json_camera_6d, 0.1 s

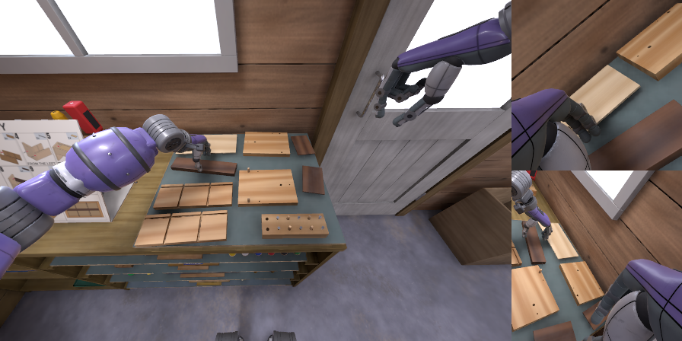R 244 -101 308, 0 65 76, -57 -62 53, 7, tips 15 31 124, 15 63 126, 7 44 74, -10 40 66. L -191 -38 623, 0 65 76, -13 75 -65, 64, tips 15 -7 124, 21 -86 125, 4 -87 125, -12 -87 122. Base. Head 0 49. Camera 502, 0 -66 -75
{"right": {"position": [0.244, -0.101, 0.308], "rotation": [-0.820, 0.433, -0.374, -0.573, -0.625, 0.531], "gripper": 0.007, "thumb": [0.015, 0.031, 0.124], "index": [0.015, 0.063, 0.126], "middle": [0.007, 0.044, 0.074], "ring": [-0.010, 0.040, 0.066]}, "left": {"position": [-0.191, -0.038, 0.623], "rotation": [0.992, 0.096, -0.086, -0.129, 0.751, -0.648], "gripper": 0.064, "thumb": [0.015, -0.007, 0.124], "index": [0.021, -0.086, 0.125], "middle": [0.004, -0.087, 0.125], "ring": [-0.012, -0.087, 0.122]}, "base": [0.000, 0.000, 0.000], "head": [0.000, 0.856]}

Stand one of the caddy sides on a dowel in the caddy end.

{"right": {"position": [0.244, -0.101, 0.309], "rotation": [-0.820, 0.434, -0.375, -0.573, -0.624, 0.531], "gripper": 0.007, "thumb": [0.015, 0.032, 0.124], "index": [0.015, 0.063, 0.126], "middle": [0.007, 0.043, 0.074], "ring": [-0.010, 0.040, 0.066]}, "left": {"position": [-0.191, -0.034, 0.627], "rotation": [0.992, 0.096, -0.086, -0.128, 0.751, -0.648], "gripper": 0.065, "thumb": [0.015, -0.007, 0.124], "index": [0.021, -0.086, 0.126], "middle": [0.004, -0.086, 0.125], "ring": [-0.012, -0.087, 0.122]}, "base": [0.000, 0.000, 0.000], "head": [0.000, 0.855]}
